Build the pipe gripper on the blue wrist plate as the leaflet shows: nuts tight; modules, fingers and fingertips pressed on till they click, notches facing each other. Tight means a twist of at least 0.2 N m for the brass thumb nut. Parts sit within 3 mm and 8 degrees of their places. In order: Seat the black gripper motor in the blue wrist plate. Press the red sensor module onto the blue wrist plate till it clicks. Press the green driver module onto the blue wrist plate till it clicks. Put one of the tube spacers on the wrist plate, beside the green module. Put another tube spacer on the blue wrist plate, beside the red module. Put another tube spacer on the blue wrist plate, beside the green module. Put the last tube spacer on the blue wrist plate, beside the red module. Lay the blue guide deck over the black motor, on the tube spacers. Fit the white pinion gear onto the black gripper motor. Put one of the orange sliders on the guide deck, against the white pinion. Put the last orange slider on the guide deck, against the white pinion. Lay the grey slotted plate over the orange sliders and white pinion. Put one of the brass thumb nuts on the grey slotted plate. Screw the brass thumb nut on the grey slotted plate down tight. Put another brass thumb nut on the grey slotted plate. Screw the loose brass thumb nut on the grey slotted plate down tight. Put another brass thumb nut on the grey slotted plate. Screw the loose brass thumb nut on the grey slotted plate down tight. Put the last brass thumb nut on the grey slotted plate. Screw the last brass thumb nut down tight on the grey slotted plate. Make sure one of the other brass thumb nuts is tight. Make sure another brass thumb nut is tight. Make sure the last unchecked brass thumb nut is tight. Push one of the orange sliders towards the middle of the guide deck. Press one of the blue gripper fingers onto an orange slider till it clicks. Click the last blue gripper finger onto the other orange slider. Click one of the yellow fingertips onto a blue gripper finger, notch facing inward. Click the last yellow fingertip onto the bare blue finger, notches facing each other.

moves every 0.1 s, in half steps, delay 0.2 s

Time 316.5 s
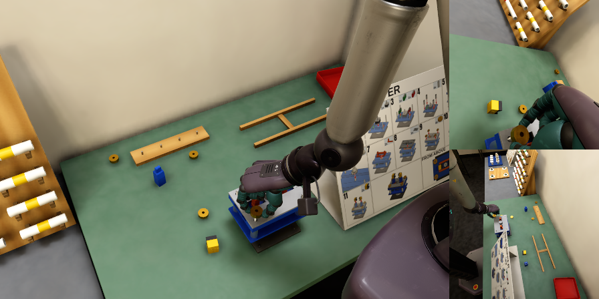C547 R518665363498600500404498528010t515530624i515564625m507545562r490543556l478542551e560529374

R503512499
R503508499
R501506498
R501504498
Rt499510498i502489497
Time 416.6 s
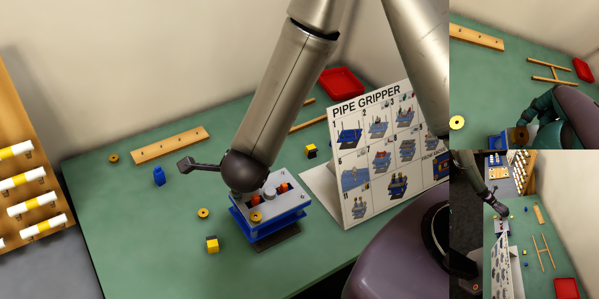C547 R509670380499600500511500599008t512530624i519562625m507545563r490542557l478541551e540539371

Rt511526490
R501500498500510500500
hold
Rt512526490
hold
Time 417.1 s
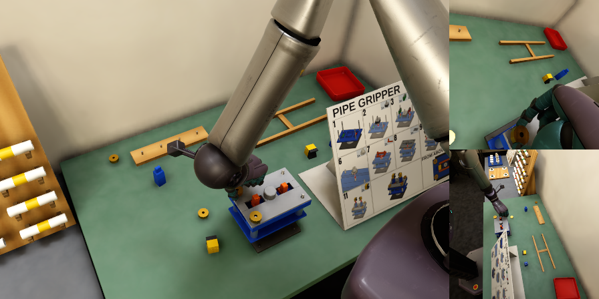C547 R509670380500600500546500589008t513531624i519562626m507545563r490543556l478542551e538541371

R503500499500502500500t513529488i502472488
R503500499499512502500t513539480i505464480
R503500499499524502500t512540479i506463479
R503500499497534501500t508540479i508464480
R501498498498540499500
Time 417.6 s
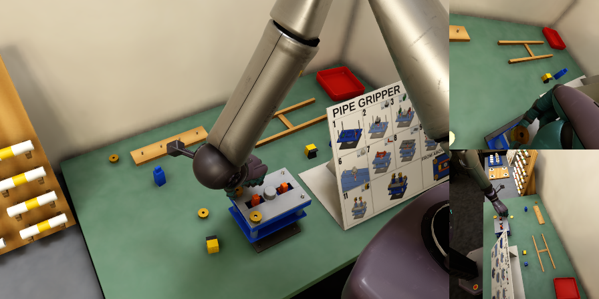C547 R509670380500600501547500588008t516530624i516562625m507545563r490543556l478542551e538542371

R500498500498542499500t506539480
R501500498500542500500
R503500499500542500500
R503500499500540500500
R503500499500532500500
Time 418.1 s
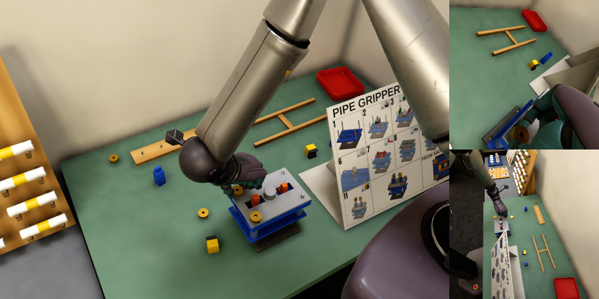C547 R509670380500600500568500573008t518531624i515562625m507545563r490543556l478542551e537544373

hold
hold
hold
hold
R503498499499512502500
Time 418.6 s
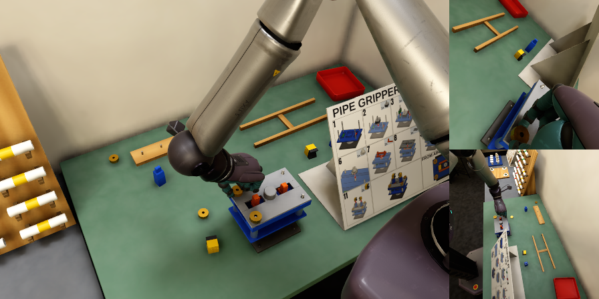C547 R509670380500600501580500560008t518531624i515562625m507545563r490543556l478542551e536546374

R503498499499522502500t507539480i508463480
R503498499499530502500
R503500499500534500500
R503500499500536500500
R503500499498534499500
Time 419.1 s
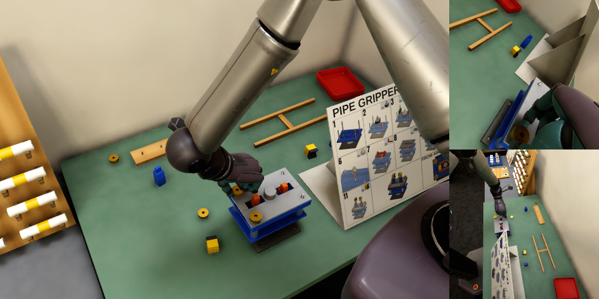C547 R509670380500600500584500554008t517531624i515562625m507545563r490543556l478542551e537547375

R503500499497526501500
hold
hold
hold
R503500497500502500500
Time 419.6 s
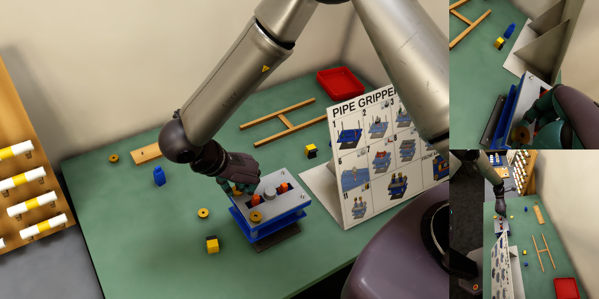C547 R508670380500600500594500535008t514531624i516562625m507545563r490543556l478542551e537549376

hold
R503500497500502500500
R503500497500510500500
R503500497500518500500
R503500497499526502500t512540479
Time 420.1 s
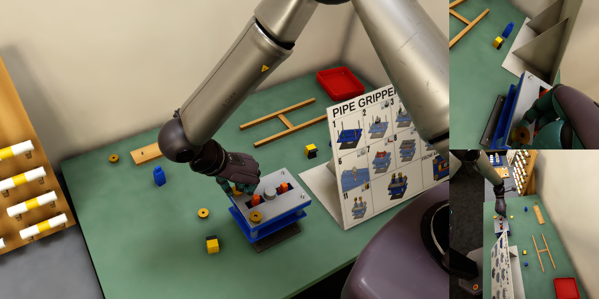C547 R508670380500600500594500534008t514531624i516562625m507545563r490543556l478542551e537549376

R503500497499528502500
R503500497499522502500
hold
hold
hold
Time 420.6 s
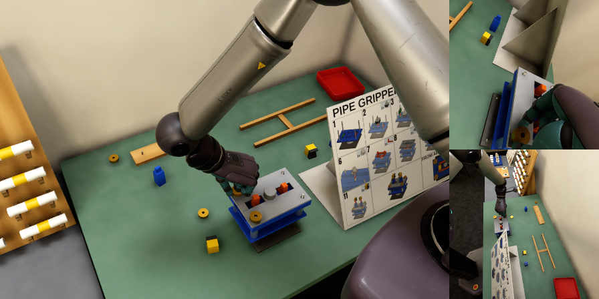C547 R508670380500600501598500521008t513531624i516562625m507545563r490543556l478542551e537550377

R503500497498508499500
R503500497498516499500t514540479
R503500497498522499500
R503498497499524502500
R503498497499518502500
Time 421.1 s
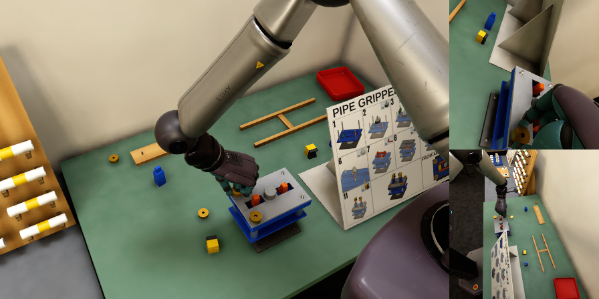C547 R509670380500600500599500516008t513531624i516562625m507545563r490543556l478542551e537550378

hold
hold
R502500496500504500500t516540478
hold
hold
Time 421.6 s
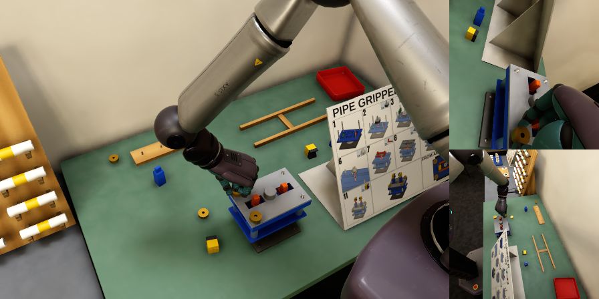C547 R509670380500600500600500507008t513531624i516562625m507545563r490543556l478542551e538551379

R503498499500500500500
hold
hold
hold
Rt514535483i506467484
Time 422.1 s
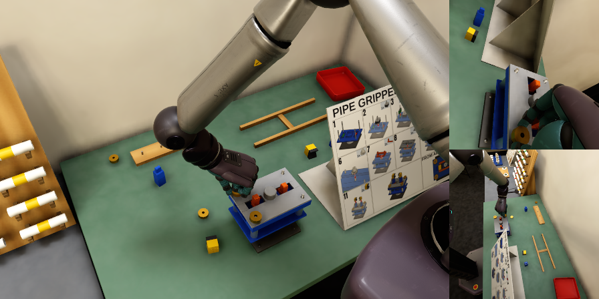C547 R509670380500600500600500507008t514531624i516562625m507545563r490543556l478542551e538551379

Rt506516495i501486495
Rt500499500i500501500
Rt500498500i500503500
Rt501496500i501504500
Rt502493500i500507500m500499504r500500503l500500502
Ri499507500m500498507r500499504l500499503
Rt501498500i499503500m500498507r500497504l501497504
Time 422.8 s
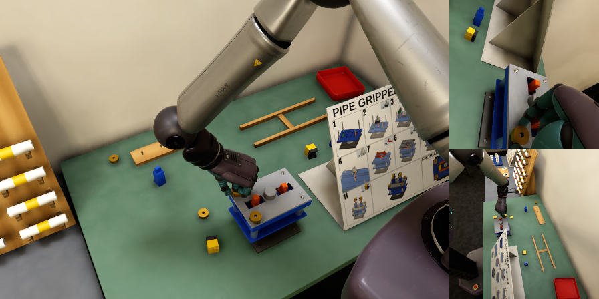C547 R509669380500600500600500507014t514526624i516566625m507545563r490543556l478542551e538551379

Ri499499500m499500506r500498505l501498505
Rm499500505r500500504l500500503
Rm500500502r500501503l500500503
Rm500500502r500500502
Rr500500502
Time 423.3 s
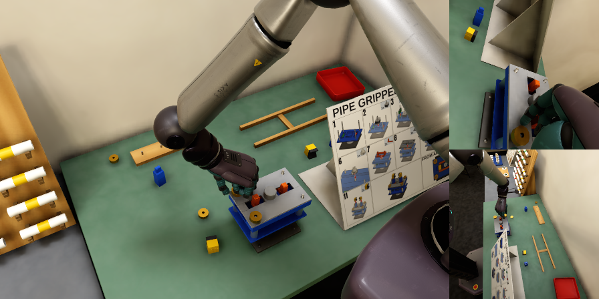C547 R509670380500600500600500507019t515523624i515570626m506543573r490540563l478540557e538551379

Rl500500501
hold
Ri500501500
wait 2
R503486499499498502500
R503472499499492502500t500497500i500502500
R501454498499474502500
R498444499500454500500
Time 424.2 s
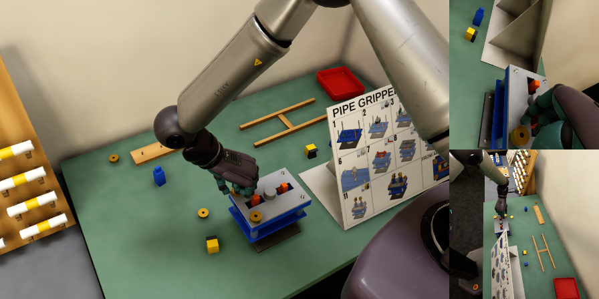C547 R509669380500600500600500507019t515523624i515571626m506543574r490541566l478539559e538551379

R491440500500438500500
R481442503501430498500
R467454505500428500500
R457468509502426501500
R449488510502426501500
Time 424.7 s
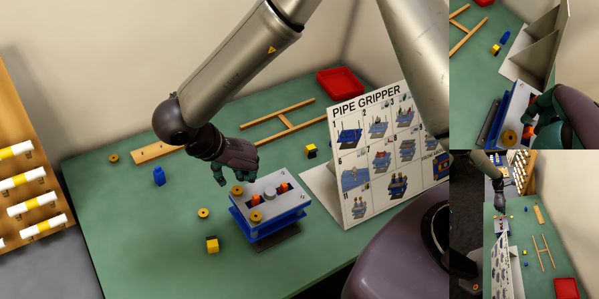C547 R506658380500600500592500540023t515520624i515573626m506543574r490541566l478539559e541542375

R445504510502426501500
R448520509500426500500
R452532509500426500500
R461542509500426500500
R466550507502428501500
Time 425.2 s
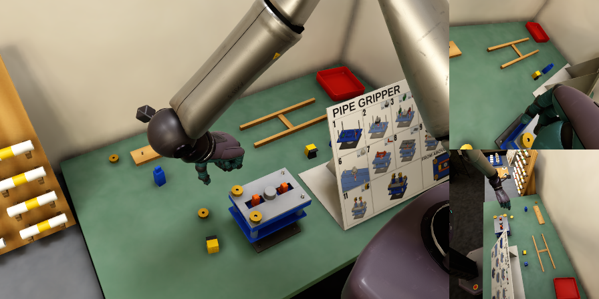C547 R496658382500600500561500580023t515520624i515573626m506543574r490541566l478539559e539540371

R476560505502438501500
R481572503501454503500
R491592500499472502500
R496610500
R500610500
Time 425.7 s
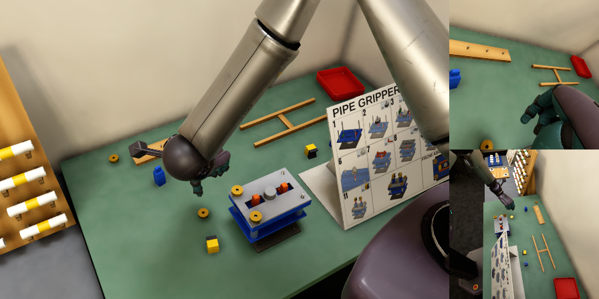C547 R490669384500600500522500597023t515520624i515573626m506543574r490541566l478539559e536545372

R503594499
R504564500
hold
hold
hold
